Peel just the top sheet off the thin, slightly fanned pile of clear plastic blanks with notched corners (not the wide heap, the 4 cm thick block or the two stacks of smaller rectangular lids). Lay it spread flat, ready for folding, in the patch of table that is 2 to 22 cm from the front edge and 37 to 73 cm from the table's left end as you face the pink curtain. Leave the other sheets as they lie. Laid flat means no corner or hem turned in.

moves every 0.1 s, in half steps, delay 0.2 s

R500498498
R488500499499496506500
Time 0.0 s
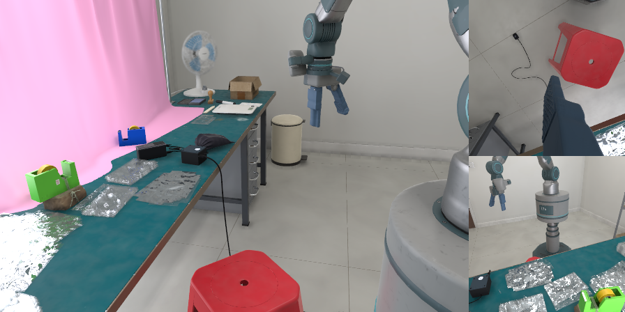C522 R549579497500600499413500450090e570453427

R472506499500492514500
R452510500501488524500
R439514501501484528500
R431516502502480530500
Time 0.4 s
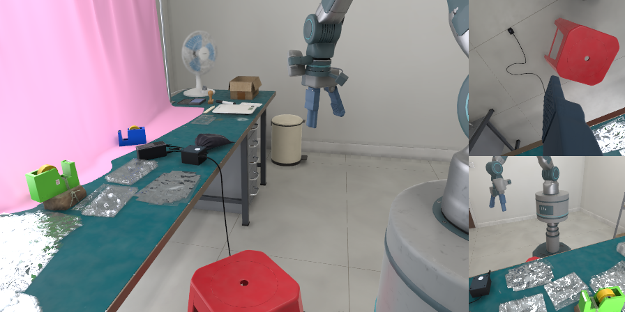C522 R546580497494600499415494447090e570453427

R423518503506480533500
R417518502508480531500
R413520502513478530500
R407522503515476528500
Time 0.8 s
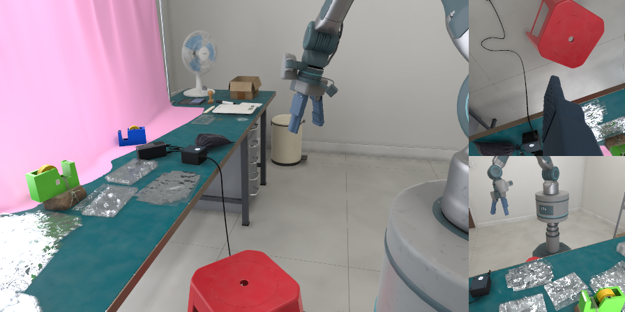C522 R532584498474596499425479437090e569456430

R401524503515476526500
R397524504518476522500
R393526504520476520500
R391528503520474518500
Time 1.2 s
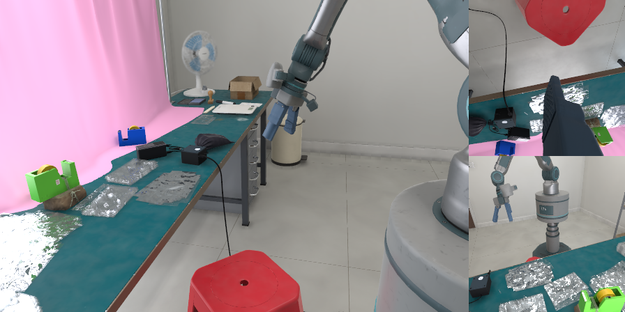C522 R513589499457590502441474424090e564461434

R391528503520474514500
R391528505519474512500
R393528504519476510500
R405524503515478508500
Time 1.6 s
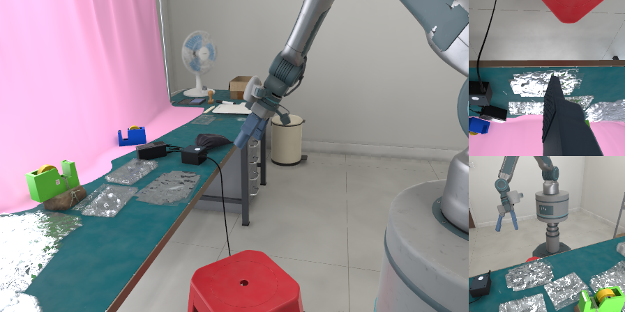C522 R492595501447585505458480411090e555469438

R425518501513484506500
R454508501509490505500
R480502498
hold
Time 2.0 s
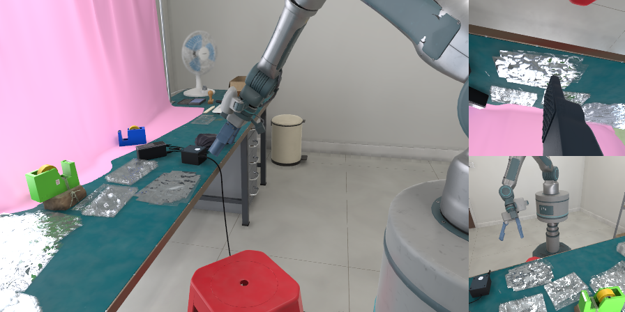C522 R474600502443582506472487405090e545478440

R502498498500500500500
hold
hold
R471512493500498500497
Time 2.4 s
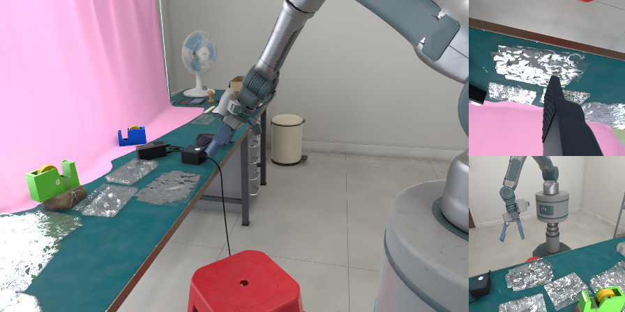C522 R473600502443582506473488405090e544479440

R439528487500494500493
R411542484500492500500
R407544485502494502492
R407542483502494502500
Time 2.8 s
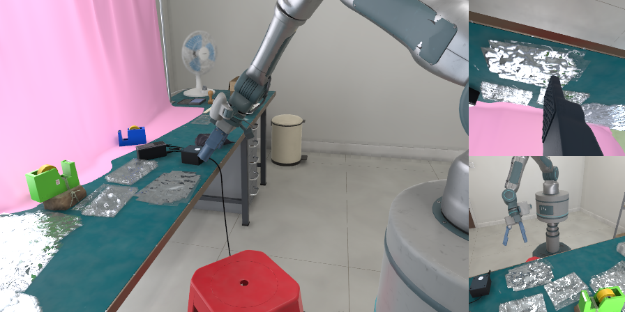C522 R465604501443582504475488404083e540483440

R411540484502494502497
R415538484502494500500
R421540485502496502500
R431542488502496502500
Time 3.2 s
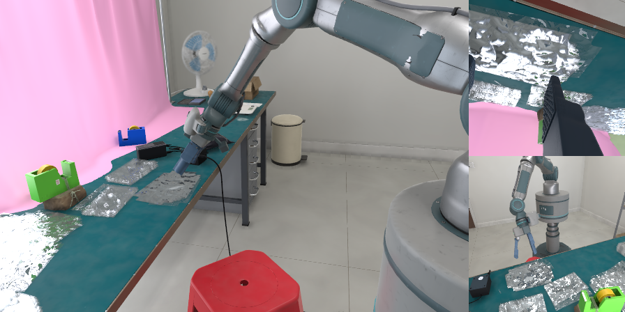C522 R447613498442582502480488403077e530496440

R443544489500496502500
R466540494
R486538496500500502497
R502530500
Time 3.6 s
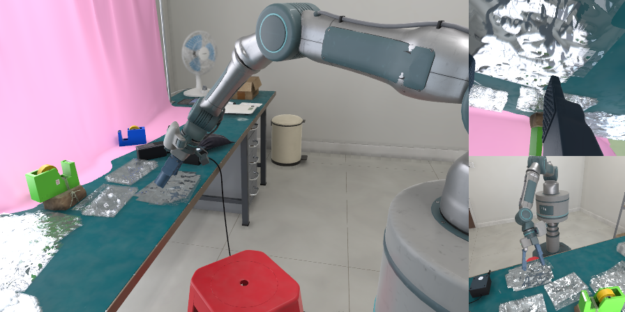C522 R433623496443582500483488402077e522511439

R504522500500500502500
R504510500
hold
hold
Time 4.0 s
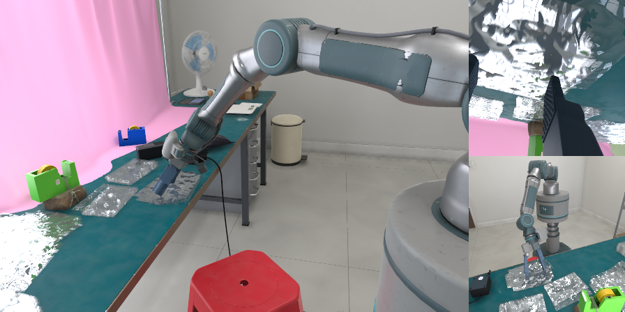C522 R432628496442581500483488402074e521518439

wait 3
R502508500498500500495
R502510500500500500486
hold
R504510496502500500475
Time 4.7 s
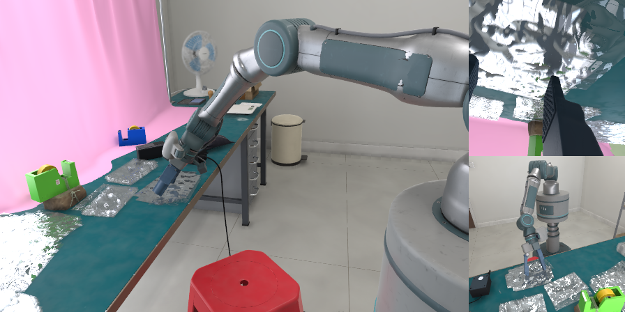C522 R432628496442581500483488402074e521518439

hold
R503510490498500498486
R503508492496500500500
R503506492494500501489
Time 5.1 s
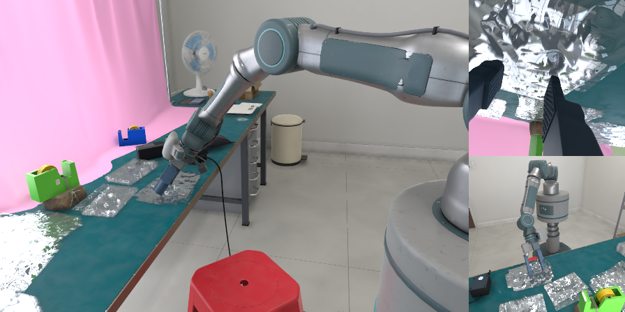C522 R433628497442581503483491402050e521517439

R503506492488500501500
R503504494486500500491
R503504494484500502500
R505504495484500502500
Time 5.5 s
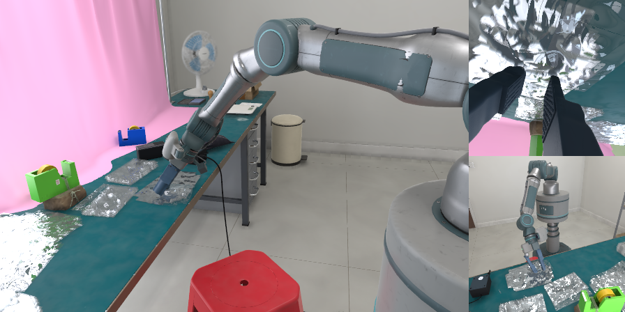C522 R432628497442581502483489402027e521518439

R505502495488500503500
R503498494
R503478494
R503454494
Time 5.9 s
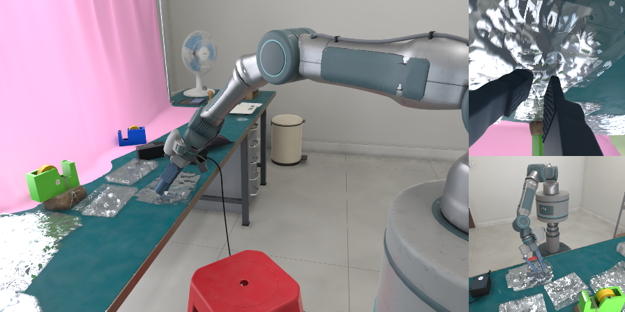C522 R433628497441580493483479404018e522523441

R501428494
R501418488
R498420482
R497430477
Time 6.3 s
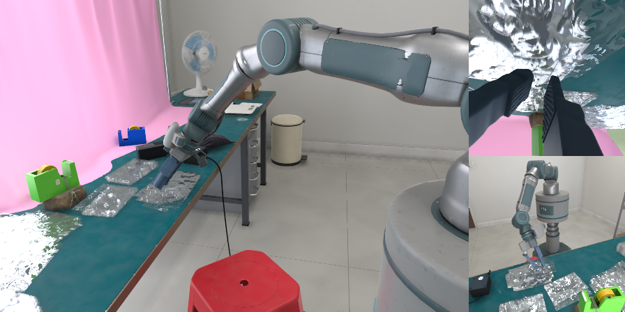C522 R432621496440580493483478404018e523516440

R498456482
R501480492
hold
hold
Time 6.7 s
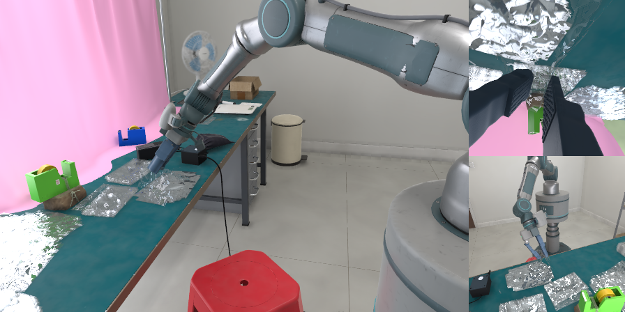C522 R431608493440580493483478404018e523503437

hold
hold
hold
R504494498
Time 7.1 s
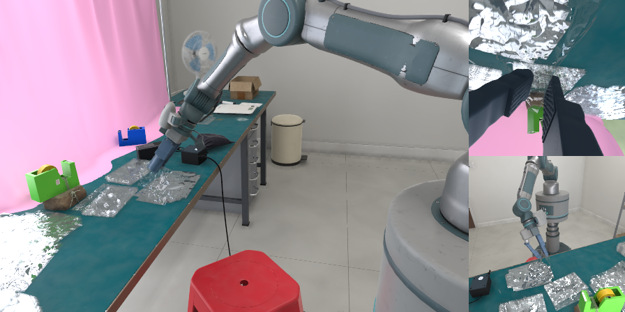C522 R432608493440580492483478404018e523504437

R504492496
hold
hold
hold
R491498471
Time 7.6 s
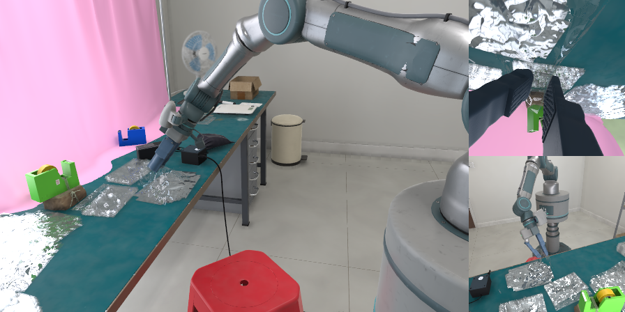C522 R432607493440580492483478404018e523503437

R477496439500502500500
R464494411500504500500
R461494403500506500500
R461496399500506500500
R460496397500504500500
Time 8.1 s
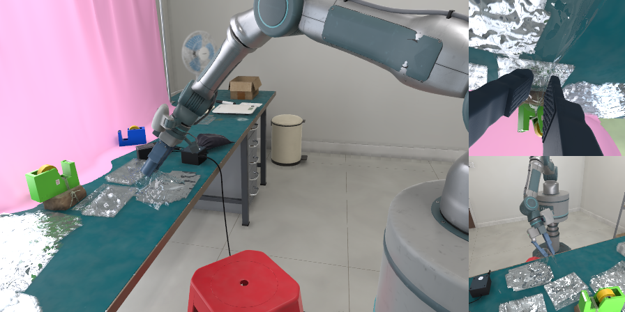C522 R427607483440580493481478404018e520498432

R460494397500504500500
R460496397500504500500
R461496399500506500500
R461496399500506500500
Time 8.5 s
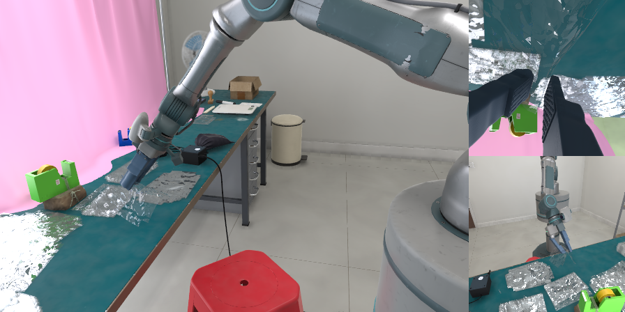C522 R420607465440580495478478405018e514491422

R461500399
R463512403498504502500
R470536426498504502500
R482556452
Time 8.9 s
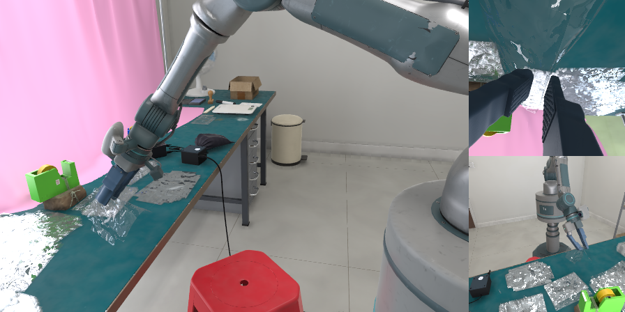C522 R410607443440580498474479406018e508487410

R495564477
R499556492500500500500
R502546498
R502536498
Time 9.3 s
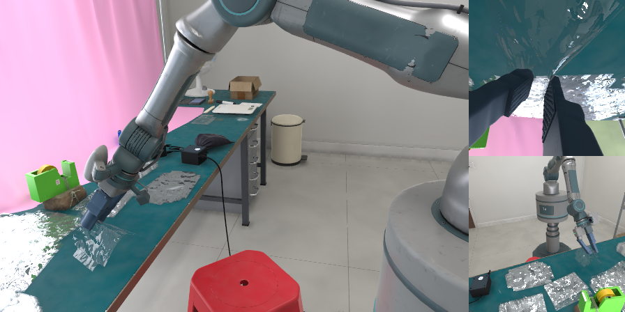C522 R405617432440580498472478406018e502494405

R504520498
hold
hold
hold
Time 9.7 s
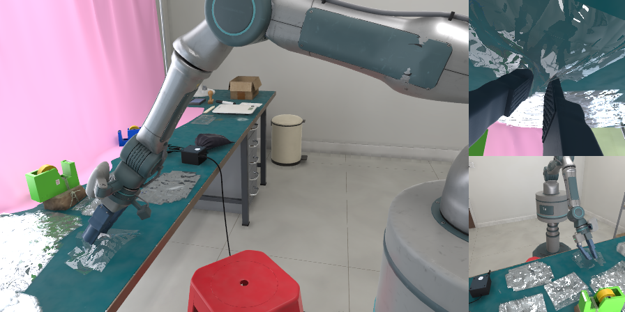C522 R405625432440580498472478406018e500500406

hold
R504498498
hold
hold
R504498498500500500517
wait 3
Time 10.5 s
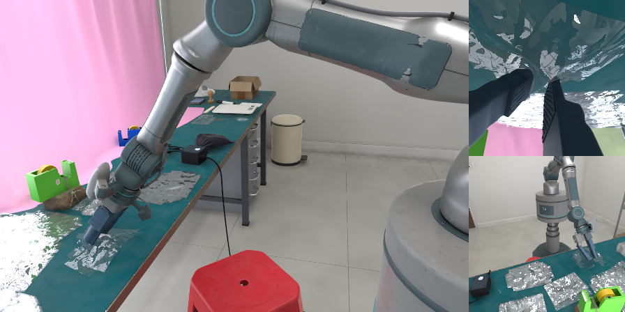C522 R405625432440580499472478407018e500500406

hold
hold
R504496500502500502518
R504494500
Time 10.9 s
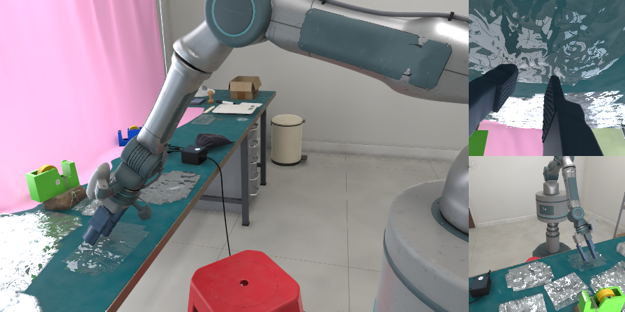C522 R405625432440580499472478407035e500500406

R504492498500500500521
R502488498
R502482498500500500506
R504458498
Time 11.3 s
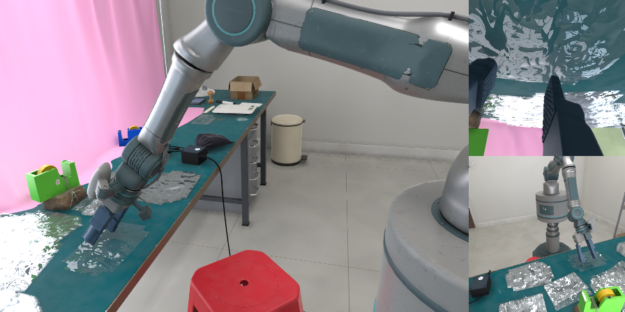C522 R405625432440580499472478406057e500500406

R512432499500500500504
R536416504
R566422508500500500504
R593442511500498500500
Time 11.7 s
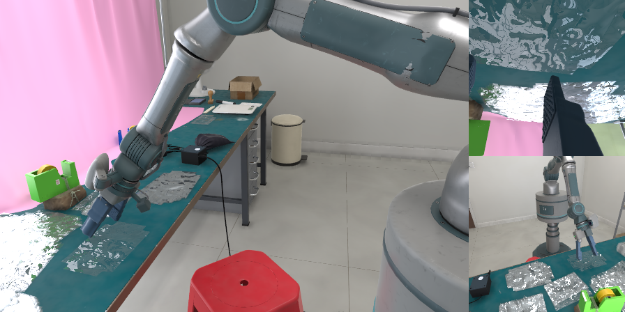C522 R406618432440580499472478406077e502494405

R611464513500498500503
R621478516500498498500
R623480516500498498504
R623482516500496498500
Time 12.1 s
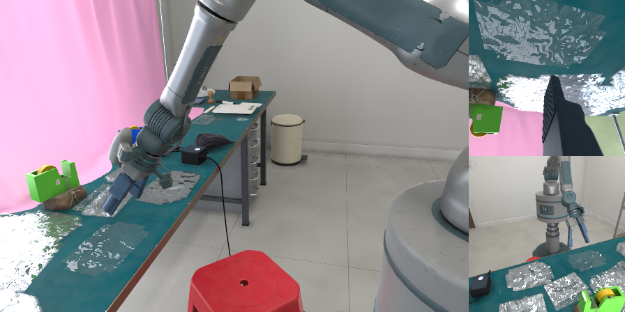C522 R421605434440580499473478406084e511478406

R619484514
R601486512
R577488509
R544494503
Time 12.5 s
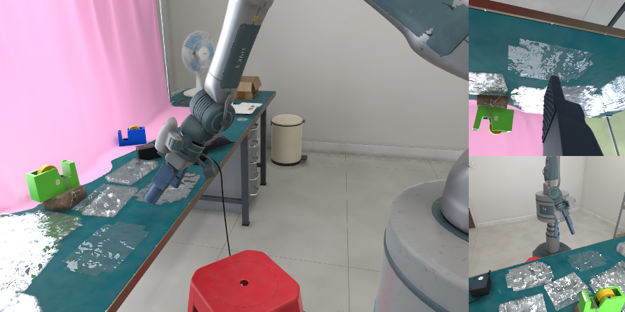C522 R445602437440580499474479406088e523467410

hold
hold
hold
hold
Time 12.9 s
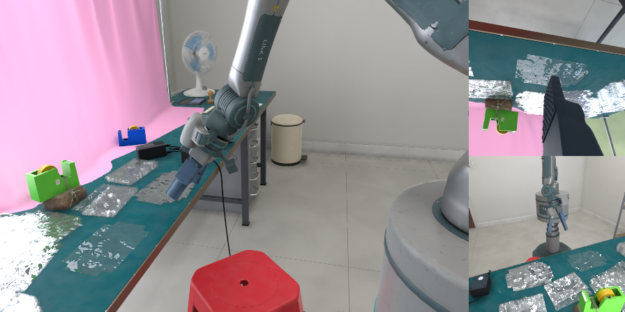C522 R455600438440580498474479406088e528463412

hold
hold
hold
hold
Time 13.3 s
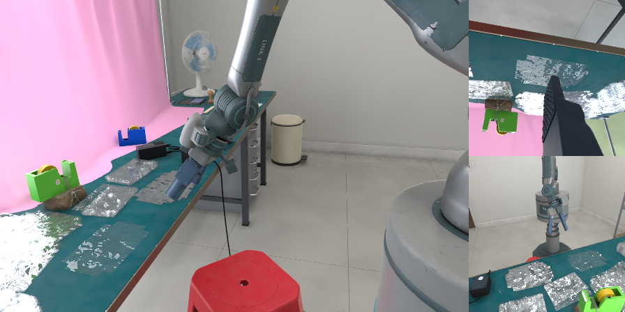C522 R455600438440580498474479406088e528463412

hold
hold
hold
hold
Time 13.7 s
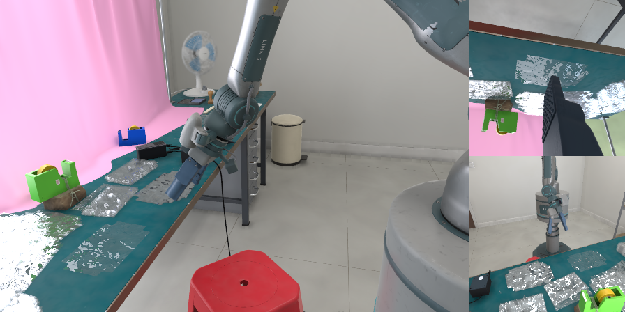C522 R455600438441580498474479406088e528463412

done
